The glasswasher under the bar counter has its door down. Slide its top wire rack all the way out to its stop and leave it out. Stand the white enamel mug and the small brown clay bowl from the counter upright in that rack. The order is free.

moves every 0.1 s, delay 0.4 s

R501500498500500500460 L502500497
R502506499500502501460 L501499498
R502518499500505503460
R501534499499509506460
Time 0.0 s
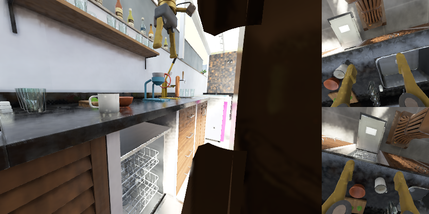C508 R505464351501600499446499416100e511410274 L434455280500600500446500416100e457416207

R501549498498512508471
R501558498498515509500e486511520
R501563498498516510500e485512523
R502563498499517510500e487512527
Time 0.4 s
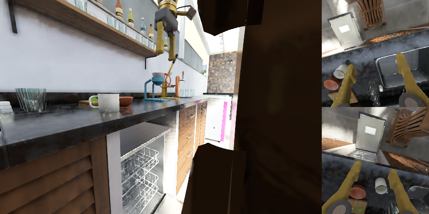C508 R505468351499600499443498418059e511410274 L434455280500600500446500416100e457416207

R502563498499517510500e491511531
R502563498498517510500e494512536
R502564498498517510500e497514542
R502564498498517510500e501516546
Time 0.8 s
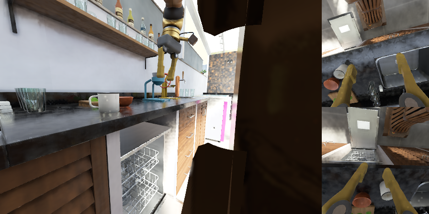C508 R505491351486599497428487432040e509411279 L434455280500600500446500416100e457417207

R502564498499517510500e505518551
R501563498499517510500e511521556
R501563499499517510500e517526561
R499563500498517511500e522533564
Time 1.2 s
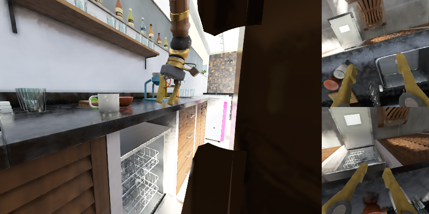C508 R505515350473596499418476448040e511414291 L434455280500600500446500416100e457417207

R497563502498517511500e523542565
R493562505498518511500e518550561
R489561507499518511500e507558555
R486560510499518511500e495564547
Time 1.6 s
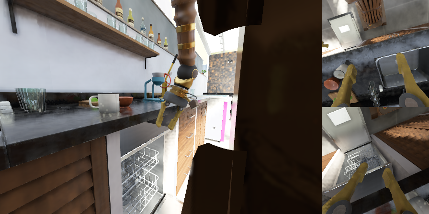C508 R504538350461592503413464467040e520420311 L434455280500600500446500416100e457417207

R482559512499518511500e489568539
R478558515499519512500
R474556518499519512500
R471552520499518512500
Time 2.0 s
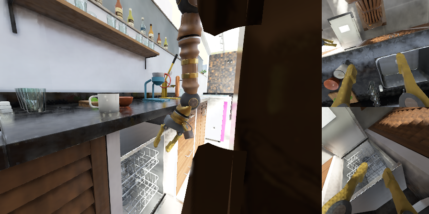C508 R501557352452587509413454485040e526432327 L434455280500600500446500416100e457416207

R467549522499518512500
R464547524499517512500
R462545525499517511500
R461543526499517511500
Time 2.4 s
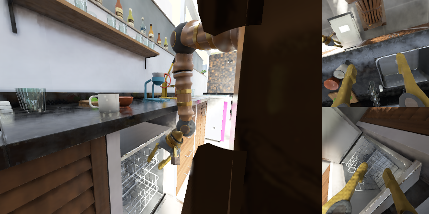C508 R493578357444581519418443506040e524455339 L434455280500600500446500416100e457416207

R460541525499517511500
R464536522499515510500
R471528517500512508500
R481517511500507506500
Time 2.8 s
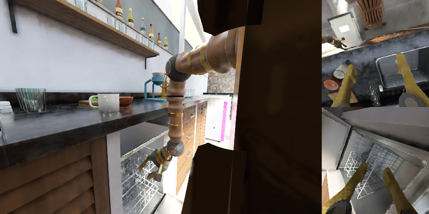C508 R481596366440574529429433523040e520476342 L434455280500600500446500416100e457416207

hold
hold
hold
R499498499
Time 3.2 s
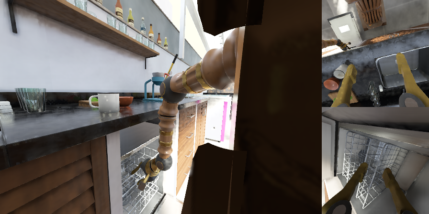C508 R470609373438568539442427536040e515495340 L434455280500600500446500416100e457416207

hold
R495503502
R489510507
R482518512
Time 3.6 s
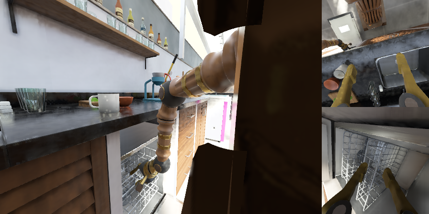C508 R468610374437567540444426536040e514498339 L434455280500600500446500416100e457417207

R477524514
R478523513
R481519510
R488511506
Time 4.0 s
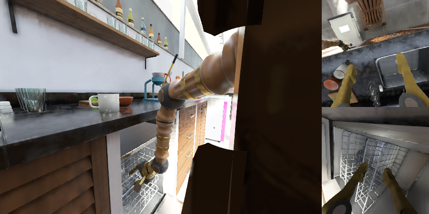C508 R466613376437567540444426536040e514500338 L434455280500600500446500416100e457417207

R494504502
hold
R501497497500500500460
hold
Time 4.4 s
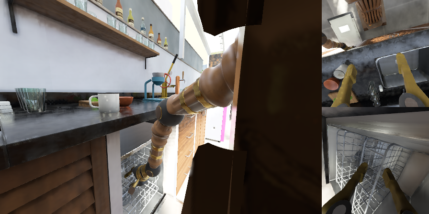C508 R458621381437567540444426536040e512513332 L434455280500600500446500416100e457417207

hold
hold
hold
R501497497
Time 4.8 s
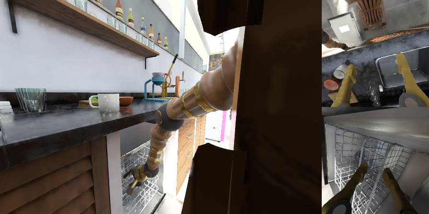C508 R457622382437567540444426536027e512516330 L434455280500600500446500416100e457417207

hold
hold
R502497496
R511497491
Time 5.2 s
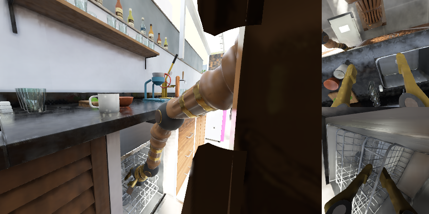C508 R457622382438568539443427537016e512516331 L434455280500600500446500416100e457417207

R522497484
R537498475
R547498468
R554498464
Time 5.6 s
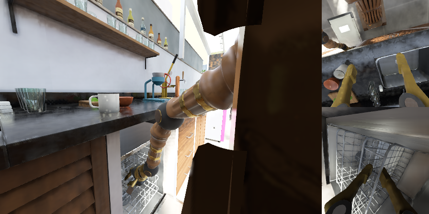C508 R457622382438568539443427537016e511516331 L434455280500600500446500416100e457417207

R557499463501500502500
R557499462
R557499462e522505506
R557499462
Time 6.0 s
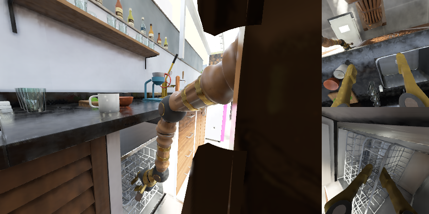C508 R473622371439568540443427537016e516509336 L434455280500600499446500416100e457417207

R557500462
R558500462
R558500462
R559500462
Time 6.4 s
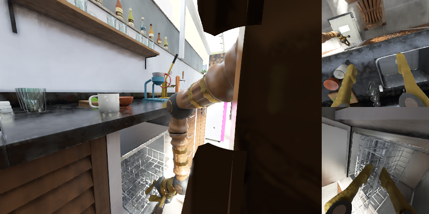C508 R493622358439568540443427537015e524509339 L434455280500600499446500416100e457417207

R558500462
R554500465
R548500469
R535500477
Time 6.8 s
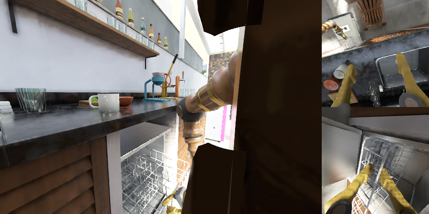C508 R513622345439568541443426537015e532513339 L434455280500600499446500416100e457417207

R524500484
R514500490
R510500493
R506500495
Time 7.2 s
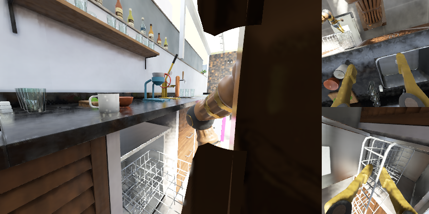C508 R530622334439568540443427537015e540519338 L434455280500600500446500416100e457417207

hold
R502500498
hold
hold
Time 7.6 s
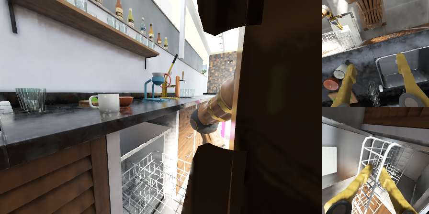C508 R534622332439568540443427537015e542521337 L434455280500600500446500416100e457417207

R501499499500500500500
hold
hold
hold
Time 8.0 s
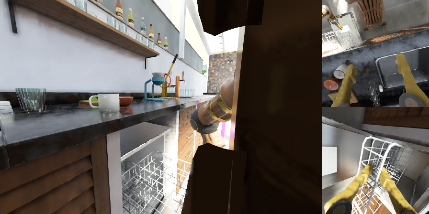C508 R534622332439568540443427537015e542521337 L434455280500600500446500416100e457417207

R501499499500500500500
hold
hold
hold
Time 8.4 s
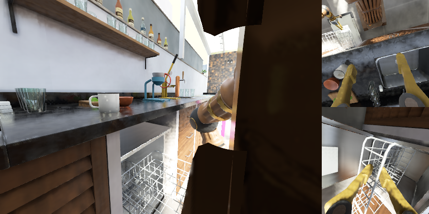C508 R534622332440569540442428538014e542520337 L434455280500600500446500416100e457417207

R501499499501500502526
hold
hold
R500500500
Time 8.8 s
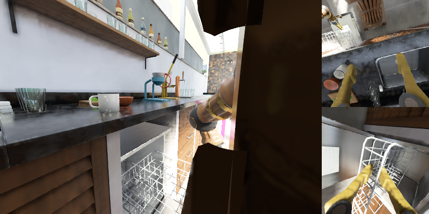C508 R534622332441570539441429538014e541519338 L434455280500600500446500416100e457417207

R502498499501500502500
R509491494502500503500
R516480489501499502500
R513463489499497500500
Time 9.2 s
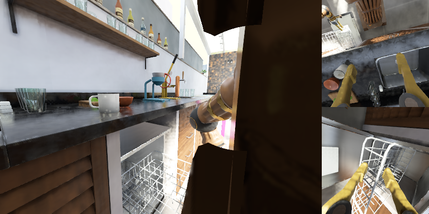C508 R534621332440569539442428538040e542520337 L434455280500600500446500416100e457417207

R503449493497495497500
R491440499495494495500e482433523
R484437502494493494500e469425518
R480436504493493494500e457421510
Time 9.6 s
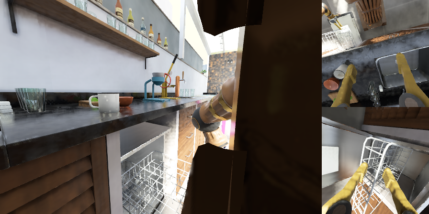C508 R538615329438568539443427537040e544517339 L434455280500600500446500416100e457417207

R479435505493492494500e450419501 Le491513514
R479435506494492494500e445417490
R480435507494492494500e443416479
R480435507494493494500
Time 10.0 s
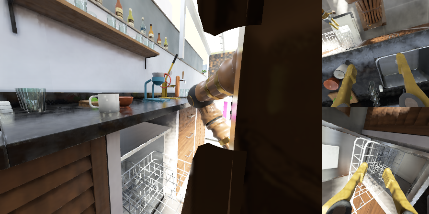C508 R534597329440574530436433537040e541500345 L434455280500600500446500416100e457417207

R480434506494493494500
R480434506494493493500
R480434506494493493500e458423436
R480434506494493493500e463432429
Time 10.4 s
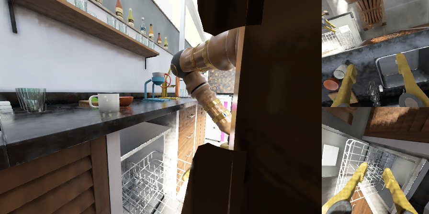C508 R526571331444581516427442536040e520466341 L434455280500600499445500416100e457416207

R481434507494492493500e468443426
R481434507494492493500e472455426
R481434507494492493500e474468430
R481434506494493493500e476480437
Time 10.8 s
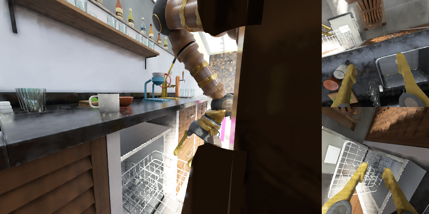C508 R518549333450586505419451534040e507438322 L434455280500600499446500416100e457417207

R479435506493493493500e479489446
R475437508493492492500e482497458
R470440510492491492500e483503470
R464445514492491492500e484508485
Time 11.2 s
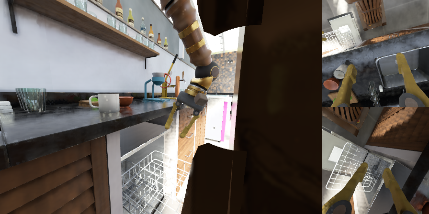C508 R511529335456590495413460530040e502425303 L434455280500600499445500416100e457417207

R458451517492491492500e485513499
R452460520492491492500e485518513
R446469522492491492500e487521525
R442480523492491492500e492522538
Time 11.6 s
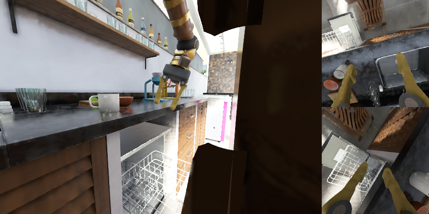C508 R500505339467593482407472523040e496421284 L434455280500600500445500416100e457417207

R441488525492492493500
R440494526493492494500
R443499525494493495500
R453501519495494496500
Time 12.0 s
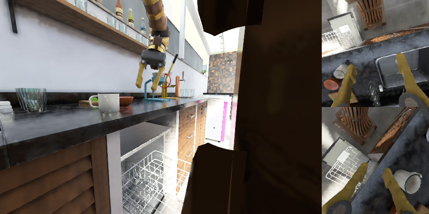C508 R485494346479593470403483516040e494424286 L434455280500600500445500416100e457416207

R466502512496496497500e502544551
R482500505e504532537
Re503523524
hold
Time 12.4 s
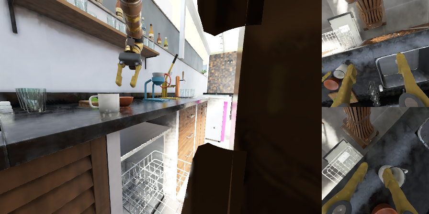C508 R464492356491591460401493507040e492432300 L434455280500600500445500416100e457416207

hold
hold
hold
hold
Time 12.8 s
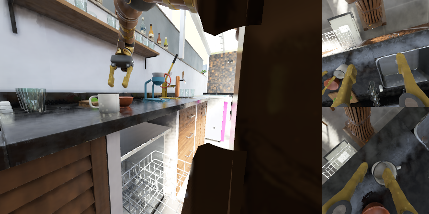C508 R457492359494590457400496505040e493440310 L434455280500600500445500416100e457417207

hold
R503500497
hold
hold
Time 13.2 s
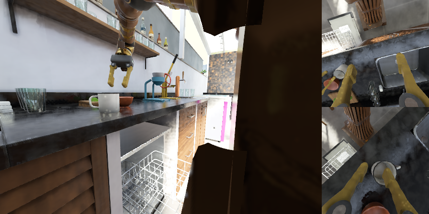C508 R457492359494590458400495505040e493439310 L434455280500600500445500416100e457417207

hold
R502509497
R501518497
R501527497
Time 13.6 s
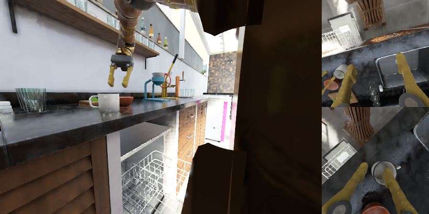C508 R457492359493590458400495505040e493439310 L434455280500600500445500416100e457417207

R501529498
R501528498
R500523498
R501514497
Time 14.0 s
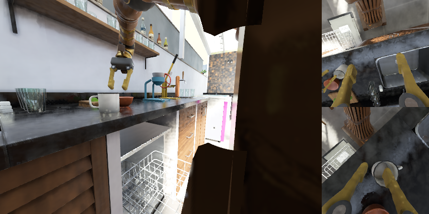C508 R457496359493590458400495505040e493440310 L434455280500600500445500416100e457417207

hold
hold
R502500498500500501460
hold
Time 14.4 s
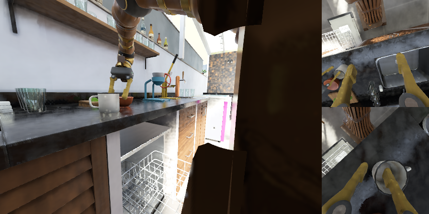C508 R456505359493590458400495505040e491443310 L434455280500600500445500416100e457416207

hold
hold
hold
hold
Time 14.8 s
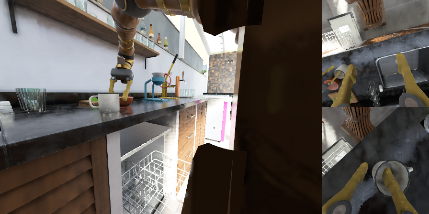C508 R456506359493590457400495505026e491443310 L434455280500600500445500416100e457416207

R502498498
R502492497
R503484497
R508476494
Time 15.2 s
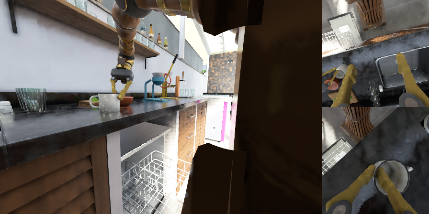C508 R456506359493590457400494505003e491443310 L434455280500600500445500416100e457416207

R514472490
R516475489
R515482490e498503500
R510490493e496509504
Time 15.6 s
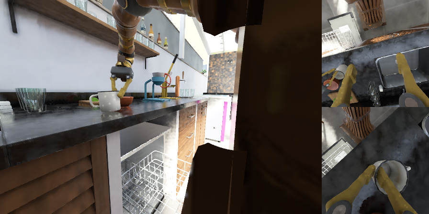C508 R457502358493590457400495505003e492441310 L434455280500600500445500416100e457416207

Re496513508
hold
hold
hold
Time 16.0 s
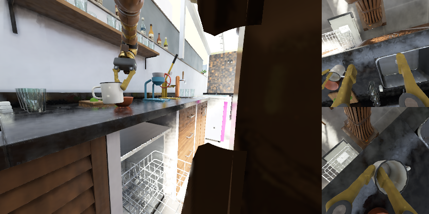C508 R461495356492590458400494505003e493436306 L434455280500600500445500416100e457417207

R512499494501501500500
R525497490
R542495484501502501500
R553493480500503501500
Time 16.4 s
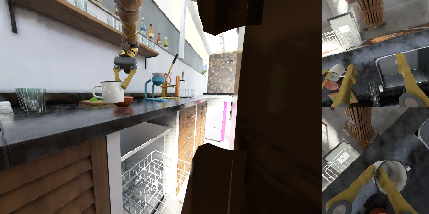C508 R461495355493590458400495505003e492436305 L434455280500600500445500416100e457416207

R561494478500503501500
R563495477500503501500e510485488
R564499477500503501500
R563506478500503500500
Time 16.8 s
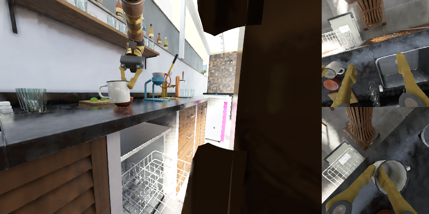C508 R471495352491591459400494507003e494431301 L434455280500600499446500416100e457416207

R559519482500504500500
R553532486500504501500e504504515
R542546492500504501500
R531555497500504501500
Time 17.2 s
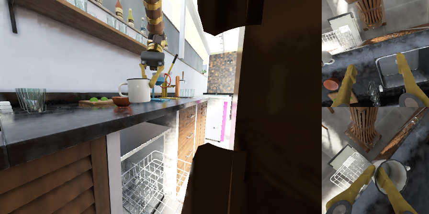C508 R492494344488590459401491511003e500421293 L434455280500600499446500416100e457417207

R520561501500504500500
R512564504501504501500e491532541
R508565505501503501500e490537542
R506565506501503501500e492541542
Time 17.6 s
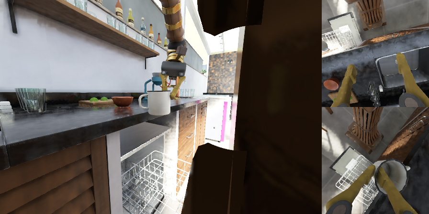C508 R509506340484590460402490516003e504419294 L434455280500600500446500416100e457417207

R506564507501503501500e495543541
R505564507501504501500e497546540
R505564506501504501500e499548538
R505565506501504501500e501551536
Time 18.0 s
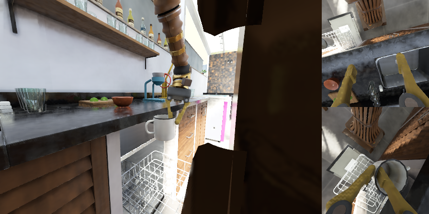C508 R513529341482590460403489520003e504427308 L434455280500600500446500416100e457416207

R505565506501503502500e503554533
R505564506501504502500e504558530
R505564506502504502500e504558525
R504564506
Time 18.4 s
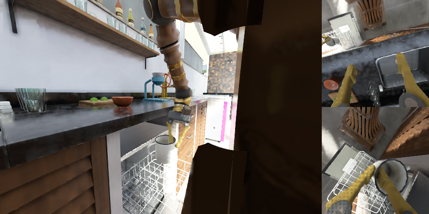C508 R514552343479590461404488525003e505441322 L434455280500600500446500416100e457416207

R503564505501503501500
R502564504501502501500
R502564502e503567506
R501564501e502569501
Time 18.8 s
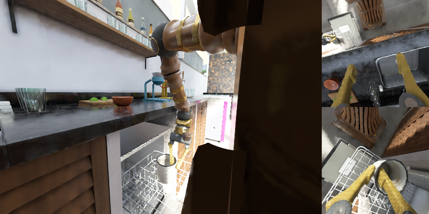C508 R516576346476589462405487529003e508458334 L434455280500600500446500416100e457416207

R500562500e501568495
R499557500
R500543499
R500529498
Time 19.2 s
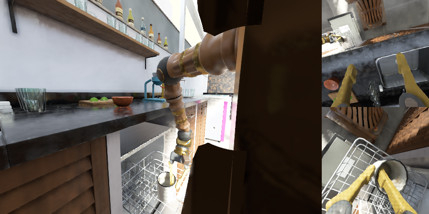C508 R516599347475589463406486530003e512479339 L434455280500600500445500416100e457416207

R502518498
R503513498
R503507498
hold
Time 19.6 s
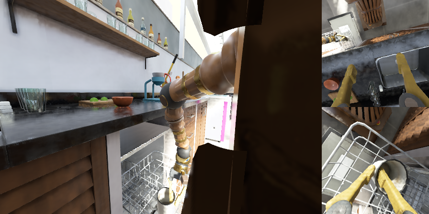C508 R516619348475589463406486530003e515500338 L434455280500600500446500416100e457416207

hold
hold
R501499499500500500500
hold
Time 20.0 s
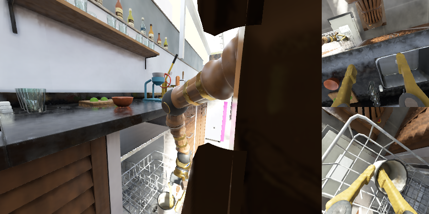C508 R516623347474589463406485530003e516505338 L434455280500600500446500416100e457416207

hold
hold
R501498498
hold
